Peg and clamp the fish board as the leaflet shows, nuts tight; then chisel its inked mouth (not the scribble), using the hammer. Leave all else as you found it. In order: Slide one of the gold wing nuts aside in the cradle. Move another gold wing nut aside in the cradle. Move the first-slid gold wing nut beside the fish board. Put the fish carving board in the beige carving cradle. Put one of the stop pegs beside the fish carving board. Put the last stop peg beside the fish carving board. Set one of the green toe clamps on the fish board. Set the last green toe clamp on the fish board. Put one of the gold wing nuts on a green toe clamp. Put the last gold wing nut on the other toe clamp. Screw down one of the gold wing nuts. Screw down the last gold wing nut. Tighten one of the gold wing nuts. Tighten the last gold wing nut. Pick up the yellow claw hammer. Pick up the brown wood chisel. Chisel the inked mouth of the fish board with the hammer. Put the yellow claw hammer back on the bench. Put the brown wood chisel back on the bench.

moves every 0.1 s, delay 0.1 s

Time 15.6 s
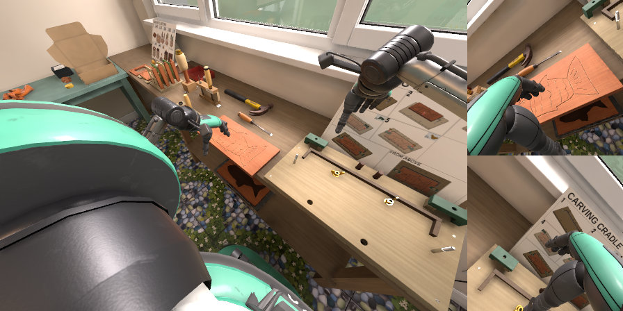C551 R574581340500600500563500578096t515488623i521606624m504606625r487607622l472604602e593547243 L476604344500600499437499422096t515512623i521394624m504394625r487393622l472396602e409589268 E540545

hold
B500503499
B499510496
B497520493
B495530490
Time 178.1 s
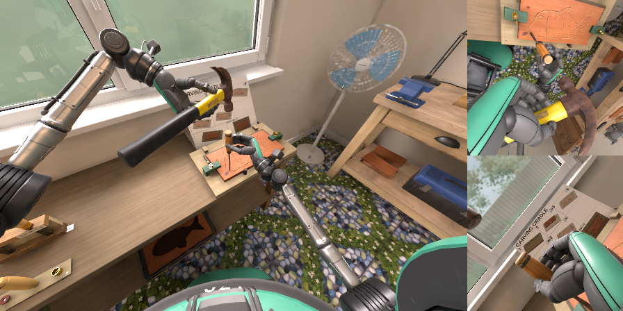C548 R498602355404499529529494596021t514528624i521564624m505564625r488563622l473561609e570607241 L487554345599501490501400498021t516469623i521433626m504434626r488434621l473434609e406559278 E494544

R500501500 L500462498
L500394499t507475492i499513496m500509497l500503500e500456522
L502427497t503478492i499518494r500504499
R501501499 L501482498
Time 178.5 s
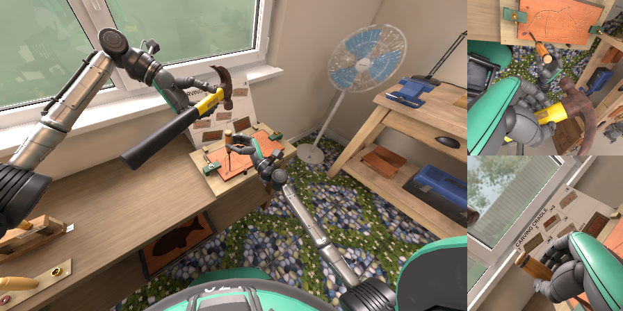C548 R498602355404499529529495596021t514528624i522565625m505564626r488563622l473561609e570607241 L486550345599501490501400498021t516469623i521433626m503434626r488434622l472433609e406560278 E494544

L500498500l500501500
Rt500526491 L499536502
L500605502
L500583500t500477492l500501500
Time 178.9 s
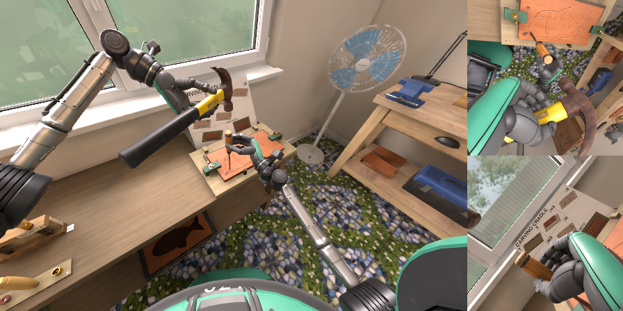C548 R498602355404499529529495596021t514528624i522564625m505564626r488563622l473561609e570607241 L487560346599501489501400498021t516469623i522433626m503434626r488434621l472434609e406560278 E494544

L500461498e498484507
L500394499t506476492i499514496e499455522
L502427497t503478491i499518494m501510496
L501482498
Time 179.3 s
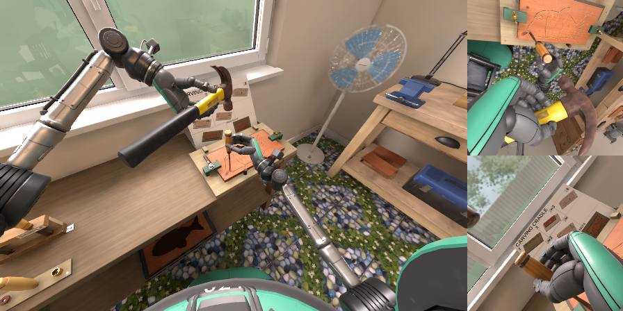C548 R498602355404499529529495596022t515528624i522565625m505564626r488563622l473561609e570607241 L487550345599501490501400498021t516469624i522432626m503434626r488434622l473434609e406559278 E494544

Lt500477491i499519494l500501500
Rt501526491i499485495
Lt499476491i499521494l500502500
hold
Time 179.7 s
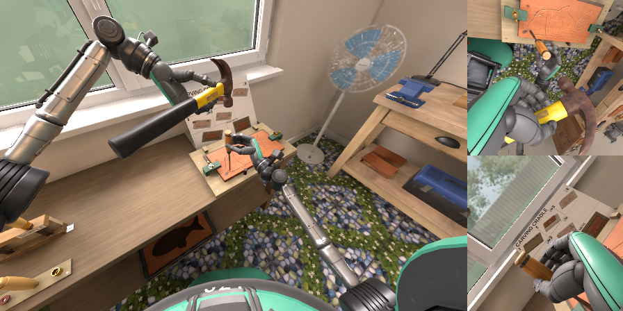C548 R498602355404499529529495596022t515528624i522565625m505564626r488563622l473561609e570607241 L487549345599501490501400498021t517469623i522432626m504433626r488434621l473435609e406557278 E494544

Re503499501
Re509497504
R500500500e515495507 Lt498477491i498520493l501502500
R500496500500501500500e522493511
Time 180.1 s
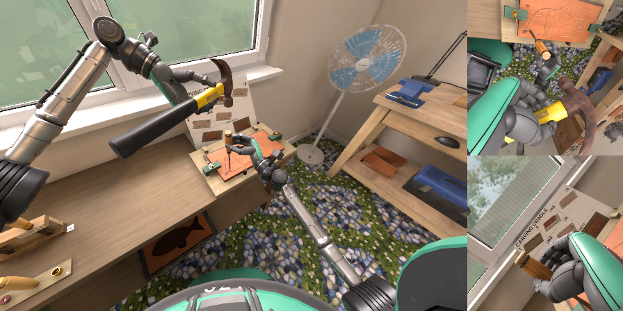C548 R498602355404499529529494596022t515528624i522565625m505564626r488563622l473561609e571607242 L487549345599501490501400498021t517469623i522432626m504433626r488434621l472435609e406557279 E494544

R499493499501502500500e530489516 Lt498478492i499519494
R498492498501506501500e536483521
R499497496501511501500e526486515
R498498494501514500500t503526491r500496499e504498500 Lt497477491
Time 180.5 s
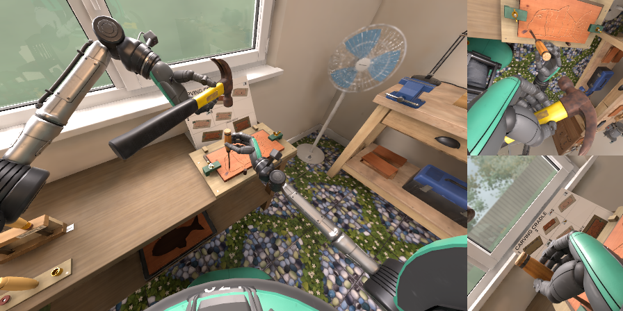C548 R497601355406499535535494594022t514528624i522565625m505564626r488563622l473561609e583602248 L487549345599501490501400498021t516469624i521432626m503434626r488434621l473436610e406557278 E494544

R497500493501516500500e488507491
R496499494501514500500e484509489
R497499496501511500500e485507491
R498499497500506500500
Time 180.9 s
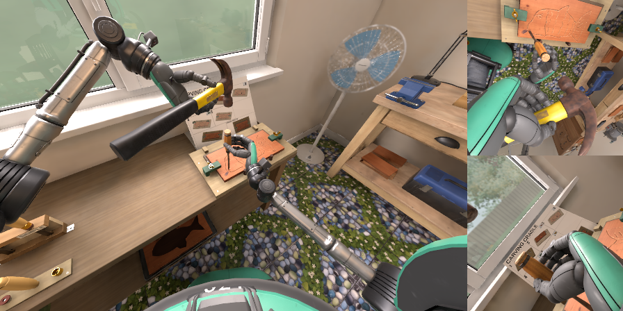C548 R497601354414498552552493585022t515528624i522565625m505564626r488563622l473561609e582603247 L487549345599501490501400498021t515469624i522432626m503433626r488434621l473435610e406557279 E494544

hold
hold
hold
R501502500
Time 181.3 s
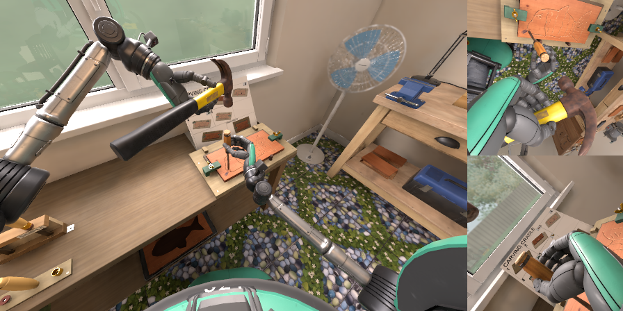C548 R497601353417498556556493582022t515528624i522565625m505564626r488563622l473561609e579604245 L487549345599501490501400498021t515469624i522432626m503433626r488434621l473435610e406557278 E494544

R502504501
R502505501
R501505500501501500500 Lt496477491m501509497l502502499
hold
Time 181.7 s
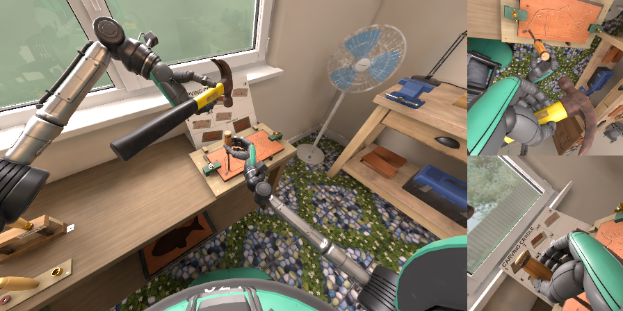C548 R497602354417498556556493582022t515528624i522565625m505564626r488563622l473561609e579604245 L487549345599501490501400498021t515469624i522432626m503433626r488434621l473435610e406557278 E494544

R500502499500500500500
Lr500502500l501501500
hold
hold
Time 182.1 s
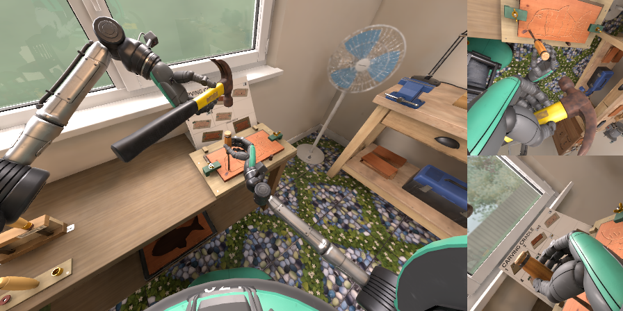C548 R497603354418498557557492582022t516528624i522565625m505564626r488563622l473561609e578604245 L487549345599501490501400498021t515469623i522433626m504433626r488433622l473434609e406557279 E494544

L497499497
L495499495
L496498496
L498510499
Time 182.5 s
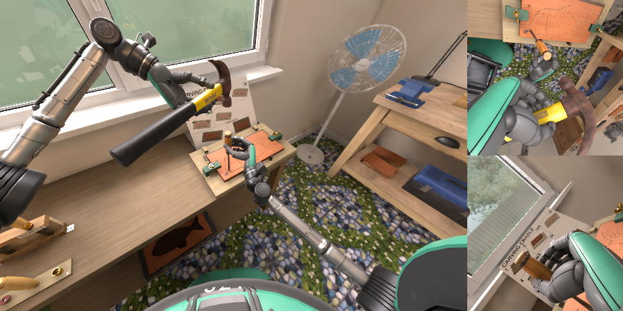C548 R497603354418498557557492582022t516528624i522565625m505564626r488563622l473561609e578604245 L485549344599501490501400498021t514469623i522433626m504433626r487433622l473434610e405558278 E494544

L500570501
L500614501
L500530499t498477491i499516495m500508497r501504499l500502499
L500412499e500465519
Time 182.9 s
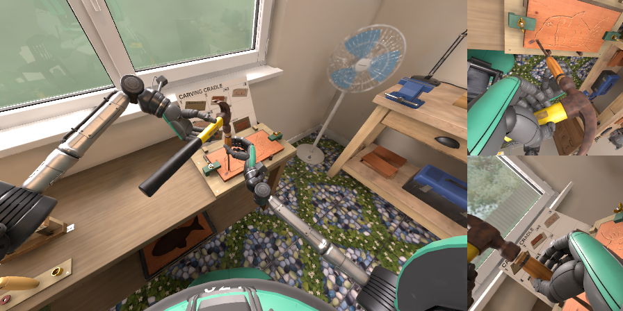C548 R497603354418498557557492582022t516528624i522565625m505564626r488563622l473561609e578604245 L485575344599501489501400498021t514469624i522433626m504433626r487433622l473433610e405568272 E494544

L501399498t508477492m500509496r500506498l499502499
L502457496t505476492i499517495m501509497l499500500
Lt504475491i499517494
L499510501t502475491i499518494r500502499l500501500
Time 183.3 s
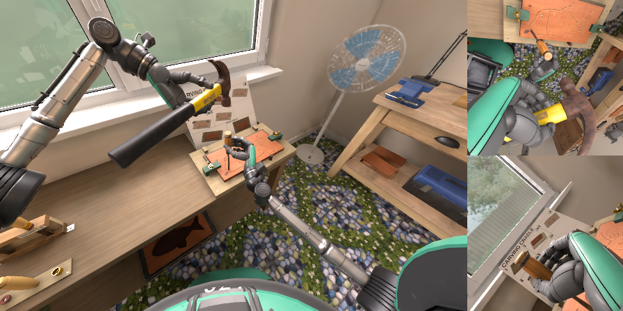C548 R497603354418498557557492582022t516528624i522565625m505564626r488563622l473561609e578604245 L485549344599501490501400498021t514470624i521434626m504434626r487434622l472432609e404558278 E494544

L499571502
L500613501t500477492l500502500
R500502499 L500530499
L500411499e499464519
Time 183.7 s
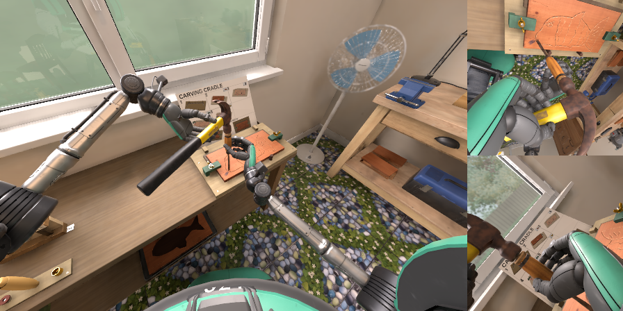C548 R497603354418498557557492582022t516528624i522565625m505564626r488563622l473561609e578604245 L485575344599501489501400498021t513469623i521433626m504433626r487433621l472432609e405568272 E494544

L501400498t508477492i499515495l500503500
L502458496t505477492l500501500
hold
L499510501t502477492r500502500l500502500
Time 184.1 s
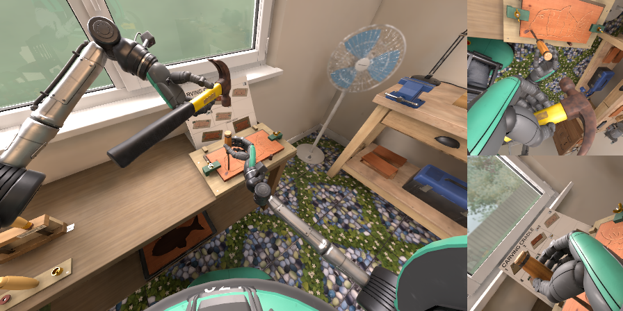C548 R497602354418497557557492582022t516528624i522565625m505564626r488563622l473561609e578604245 L485549344599501490501400498021t514470624i521434626m504434626r487433621l472433609e404558278 E494544

L499571503
L499613501
L500530499t500477491i499518494l500502500
L500412499e499464518
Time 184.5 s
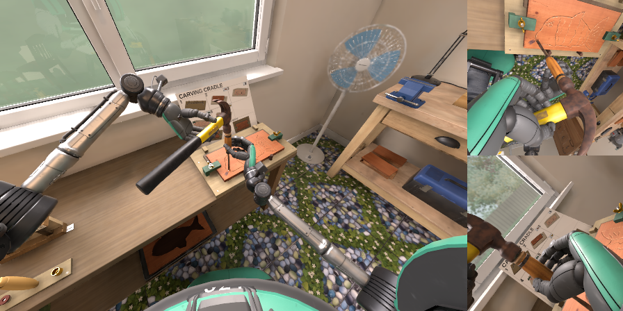C548 R497602354418498557557492582022t516528624i522565625m505564626r488563622l473561609e578604245 L485575344599501489501400498021t513469624i521433626m504433626r487433622l472433610e405568272 E494544

R501502499 L501400498t508477492i499515495r501505498l501504499
L502458496t504476491i499518494r501504499l501502499
Lt504475491r500503499
Ri498486496r500496498 L499510502t502475491r500501500
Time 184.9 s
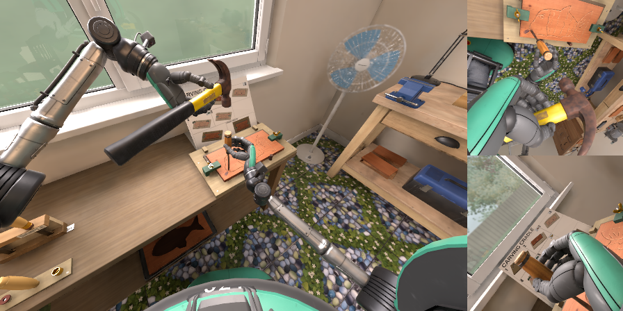C548 R497603354418497557557492582022t516528624i522565625m505564626r488563622l473561609e578604245 L485549344599501490501400498021t514470623i520434626m504434626r488434621l473434609e404558278 E494544

L499570503
L499614501
L500530499t501475491r500502500
L500412499t500477491i500520493m500510496e500465518
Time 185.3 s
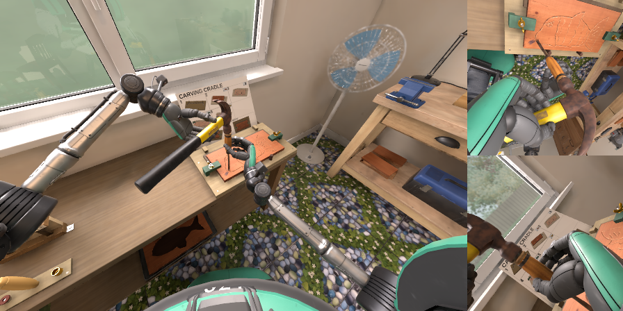C548 R497603354418498557557492582021t516528624i520565625m505564626r488562621l473561609e578604245 L485578344599500489500400498021t510471624i520436625m504434626r487432622l473431609e405568272 E494544

Rt500524491r500497499 L501400498t508476491i500516495r501505498l500503500e500457521
L502458496t504476491i500518494r501504499
hold
L499510501t502476491r500502500l500502500
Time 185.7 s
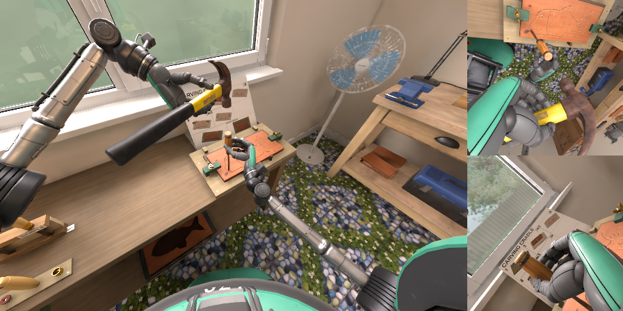C548 R497603354418497557557492582021t516528624i520565625m505564626r487563621l473561609e578604245 L485550344599501490501400498021t514470623i521434626m504434626r488434622l473432609e404558278 E494544

L499570503
L500613501
L500530499t501475491r500503499
Rt499524491r501497499 L500412499e499465518
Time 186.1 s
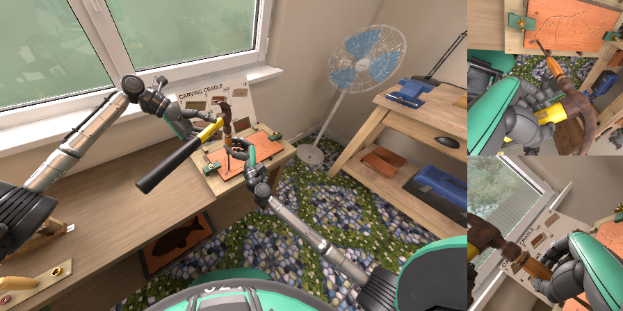C548 R497603354418498557557492582021t516528624i520565625m505564626r487563621l473561609e578604245 L485578344599500489500400499021t510471623i521436625m504434625r488432622l473431610e405568272 E494544

L501400498t508475491i499516495l500503499
L502458496t504475491i499519494l500501500
R500503499
L498510501
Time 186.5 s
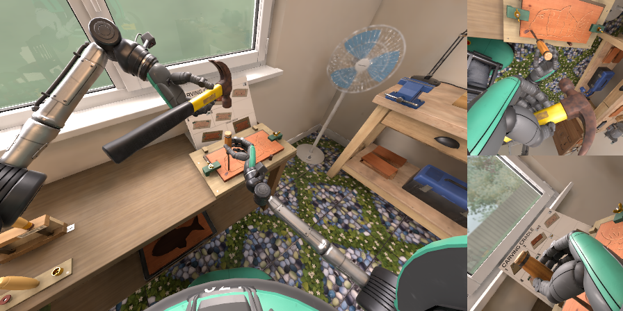C548 R497603354418497557557492582021t516528624i520565625m505564626r488563621l473561609e578604245 L485549344599501490501400498021t514470624i521433626m504434625r488434622l473433609e405558278 E494544

L499571502t501476491l500502500
L500613501
L500530499
Rt498524492i500486495 L500412500t500476491e499464519
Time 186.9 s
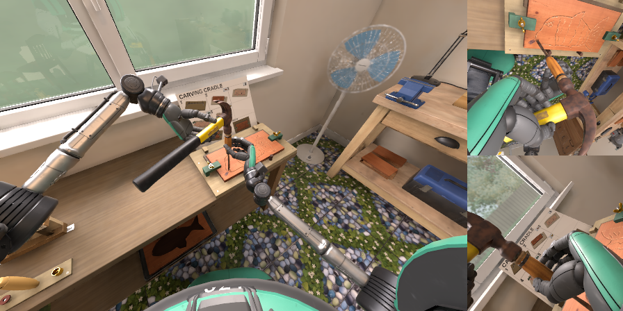C548 R497603354418497557557492582021t516528624i520565625m505564626r488563621l473561609e578604245 L485575344599501489501400498021t513470624i521433626m504434625r487434622l473434609e405569272 E494544

L501400499t508475491i499515495l500503499
L502458496t504476491i499517494l500501500
hold
L499510501
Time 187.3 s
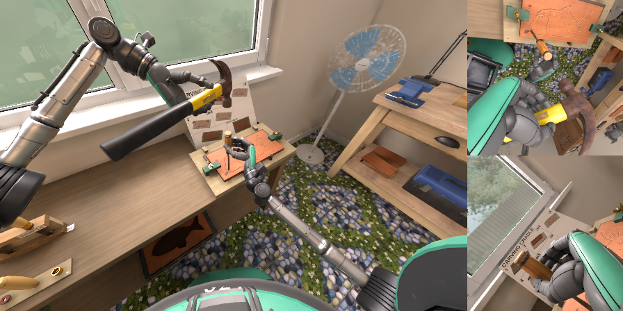C548 R497603354418497557557492582022t516528624i521565625m505564626r488563621l473561609e578604245 L485549344599501490501400498021t514470623i520433626m504434625r488434622l473434609e404558278 E494544

L499570503t501476491i500519494l500502500
R500503500 L500613502
L500531499
Rt498525491 L500412499t500476491l500502499e499465518
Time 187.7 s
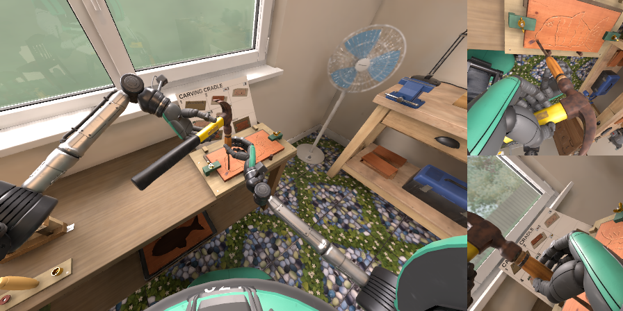C548 R497603354418497557557492582022t516528624i521565625m505564626r488563621l473561609e578604245 L485575344599501489501400498021t514470623i521433626m504434625r488434622l473435610e405568272 E494544

L501400499t508475492i499515495l500504499
L502458497t504476491i499518494l500501500
hold
L498498501t501476491m501508497
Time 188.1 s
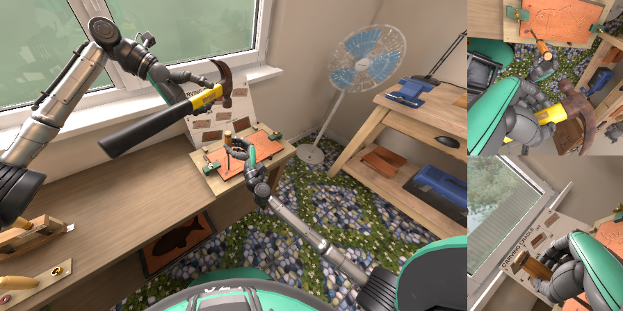C548 R497603354418497557557492582021t516528624i521565625m505564626r488563621l473561609e578604245 L485549344599501490501400498021t514470624i520433626m504434625r488434621l473435609e405558278 E494544

Ll500502500
hold
Lt500477491m500509497
L499499502
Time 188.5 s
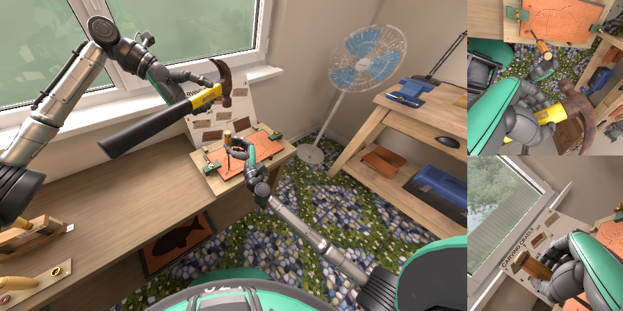C548 R497603354418497557557492582021t516528624i521565625m505564626r488563621l473561609e578604245 L485549344599501490501400498021t514470623i520433626m504434625r488434622l473435610e405558278 E494544

L498499503t499476491l501502499
hold
L499537502
Rt497525491 L500606502t498477491l500501500
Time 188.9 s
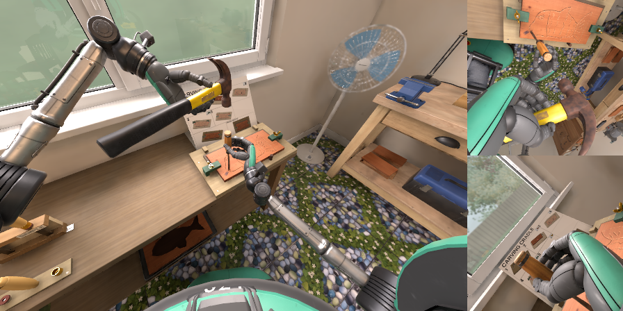C548 R497603354418497557557492582021t516528624i521565625m505564626r488563621l473561609e578604245 L485550345599501489500400498021t513470623i520434626m504434625r488434621l473436609e405558278 E494544

L500583500
L500462499e499484507
L500395499t510475492i500514496r500505498l500504499e500456522
L502427497t507476492i500517495r500504499
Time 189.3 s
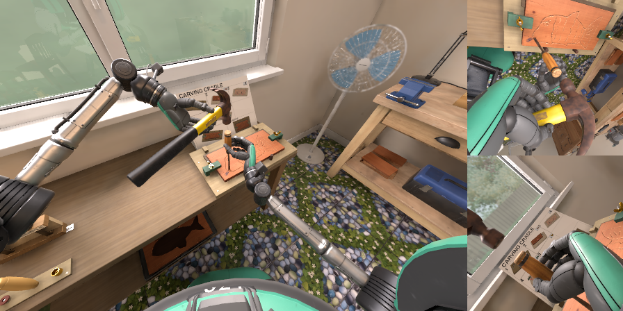C548 R497603354418498557557492582021t516528624i521565625m505564626r488563621l473561609e579604245 L485559345599500490499400497021t511471623i520434626m504434626r487433622l473434609e405565273 E494544

hold
L499498501t502476491i500518494r500501500
L498537502t500478492r500502500
R500503500 L499605502
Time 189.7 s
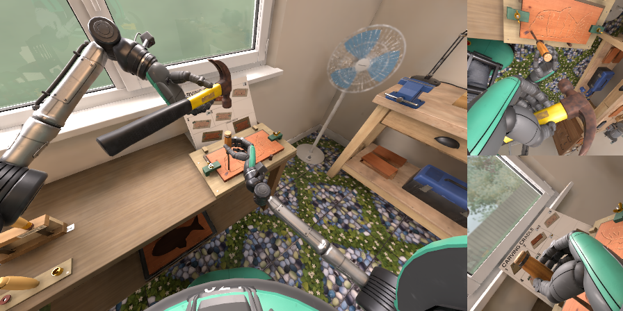C548 R497603354418497557557492582021t516528624i521565625m505564626r488563621l473561609e578604245 L485549345599501490501400498021t515469623i521433626m504434626r487434621l473435609e405558278 E494544

L500583500t499478492
L500462499e499484508
L501395499t507477492i499514495r501506498l500503500e500456523
L502427497
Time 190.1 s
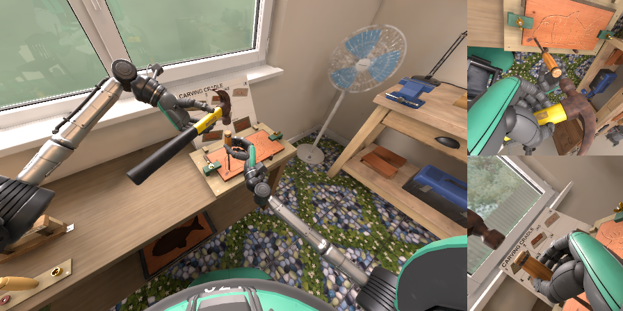C548 R497603354418498557557492582021t516528624i521565625m505564626r488563621l473561609e579604245 L484559345599500490499400497021t513470624i522434626m504434626r487434622l472434609e405565274 E494544

Lt504476491i498516495r501504499
hold
L499537502t501475491i499520494r500502500l500502500
R500504500 L500605502
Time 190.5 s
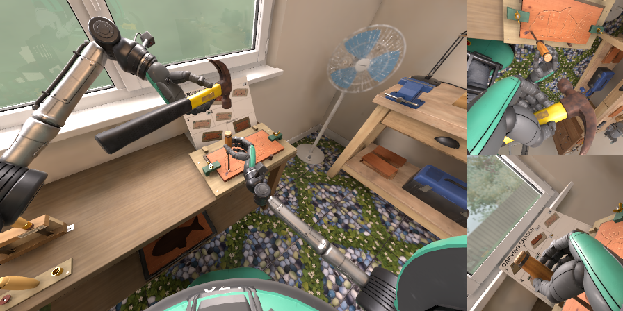C548 R497603354418497557557492582021t516528624i521565625m505564626r488563621l473561609e578604245 L485550345599501490500400498021t515469623i521433626m504434626r488435622l472434609e405558278 E494544

L500583500t500475491r500503499
L500462499
L500395499t506476491i499516494l501504499e499456522
L502427496
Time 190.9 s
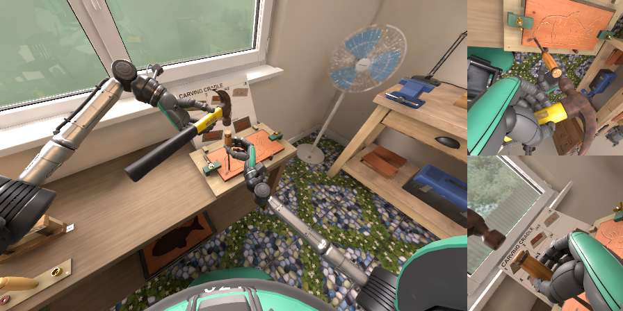C548 R497603354418498557557492582021t515528624i521565625m505564626r488563621l473561609e579604244 L485559345599499490499400497021t515469624i522433626m504434626r487434622l472435609e406566273 E494544

L501482498t502478492i499517495m501508497r500503499l500501500
hold
L499537502t500477491i498518494m500509497
L500605502
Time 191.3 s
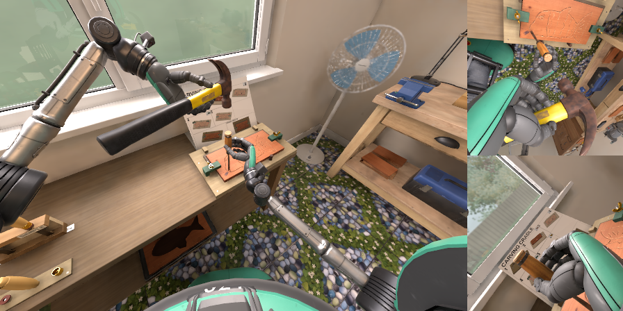C548 R497603354418497557557492582020t515529624i521564625m505564625r488563621l473561609e578604245 L485550345599501490500400498021t516469624i522433626m504434626r487435622l473435609e405558278 E494544

L500583500
L500462498
L500395499t507476492i500514496r501506498
Ri500485495m500491496r500498499 L502427497t503477491i500519494r501504499e501467516
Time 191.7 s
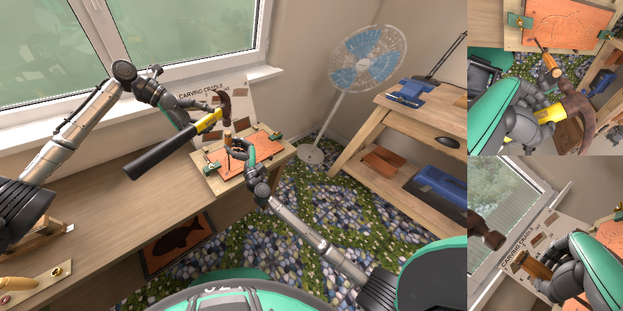C548 R497603354418498557557492582020t515529624i521565625m505564626r488563621l473561609e579604245 L485567345599500490500400499021t514469623i520432626m503433626r487433622l472434609e406566274 E494544

L501482498
L499498500
L499537502
L500606502t499476491i500520494l500501500
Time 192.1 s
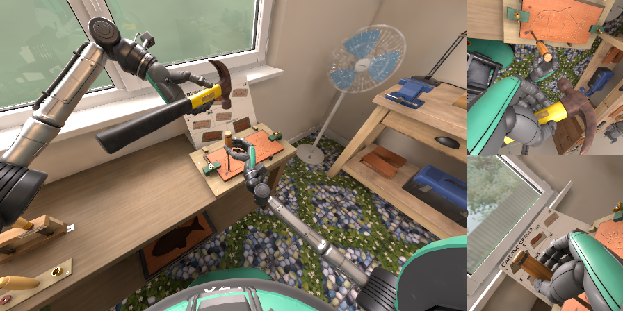C548 R497604354418497557557493582021t515528624i522565625m504564625r488563621l473561609e578604245 L485550345599501490500400498021t517469623i520432626m503434626r488435622l473436609e405558278 E494544

Rt499526491r500498500 L500583500
L500461498
R501502499 L500395499t507475490i499515495r500506498e500457523
L502427497t503477491i499519494r500504499e501467516
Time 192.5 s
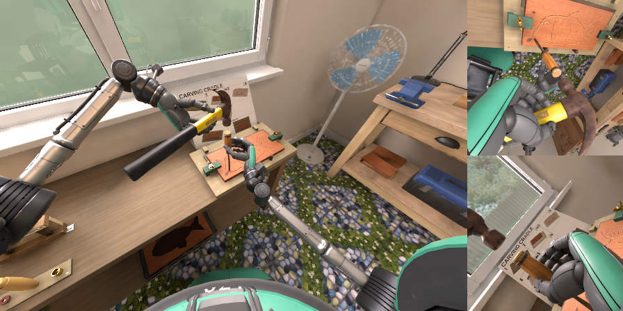C548 R497604354418498557557493582021t515528624i522565625m504564625r488563621l473561609e578604244 L484567345599500490500400498021t514469623i521432626m503433626r488433622l472434610e406566273 E494544

hold
L500498500t499477491l500502500
L499537502
L499605502
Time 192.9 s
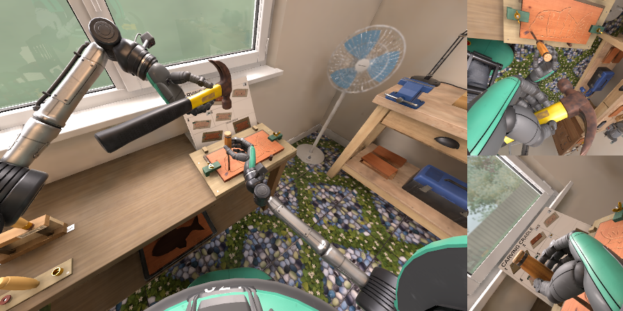C548 R497604354418497557557492582021t515528624i522565625m504564625r488563622l473561609e578604245 L485550345599501490500400498021t517469623i521432626m503434626r488435622l473437609e405558278 E494544

Rt500526491r500497499 L500583500
L500462498
L500395499t506476492i500514496r500505498l501506499e499457523
L502427497t502478492i500519494r500504499l500503499
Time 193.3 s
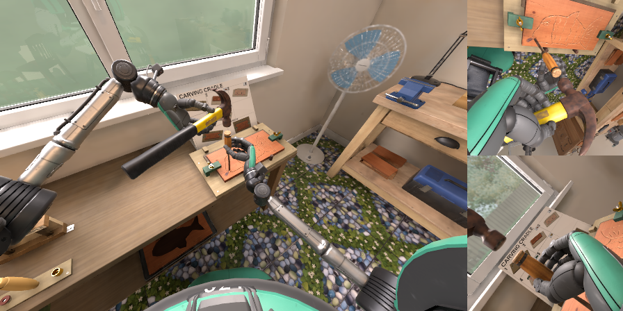C548 R497604354418498557557492582022t515528624i522565625m504564625r488562621l473561609e579604244 L484559345599500490499400497021t517469623i521432626m503434626r488435622l473436610e406566273 E494544

R501503499 L502482498
hold
L499537502
L499606502t498477491l501501500
